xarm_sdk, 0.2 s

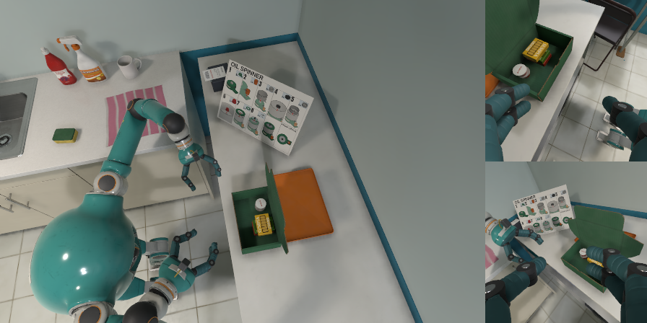R 477 -79 389, 51 73 -46, 73 -65 -22, 48, tips 0 -33 146, 12 32 146, -12 32 147. L 474 183 223, 30 -60 -75, -89 -45 0, 88, tips 0 53 145, 12 -51 147, -12 -52 147. Base. Camera 602 -254 1164, 2 46 -89, 99 -12 -4
right.set_servo_cartesian([477.4, -79.0, 389.3, -154.5, -59.5, 25.8])
right.set_gripper_position(324)
right.move_thumb(0.0, -33.1, 145.5)
right.move_index(11.5, 31.9, 146.4)
right.move_middle(-11.5, 32.3, 146.9)
left.set_servo_cartesian([474.2, 182.9, 222.8, 180.0, -41.8, -63.5])
left.set_gripper_position(592)
left.move_thumb(0.0, 53.4, 145.2)
left.move_index(11.5, -51.4, 146.6)
left.move_middle(-11.5, -51.7, 147.0)
base.move(0.0, 0.0, 0.0)

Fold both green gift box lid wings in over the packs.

right.set_servo_cartesian([484.8, -76.1, 387.2, -159.3, -60.0, 27.0])
right.set_gripper_position(236)
right.move_thumb(0.0, -25.1, 145.5)
right.move_index(11.5, 24.9, 146.4)
right.move_middle(-11.5, 24.3, 146.9)
left.set_servo_cartesian([487.0, 187.5, 225.8, 180.0, -41.8, -63.5])
left.set_gripper_position(468)
left.move_thumb(0.0, 40.4, 145.2)
left.move_index(11.5, -39.4, 146.5)
left.move_middle(-11.5, -40.7, 146.0)
base.move(0.1, 0.1, 0.0)
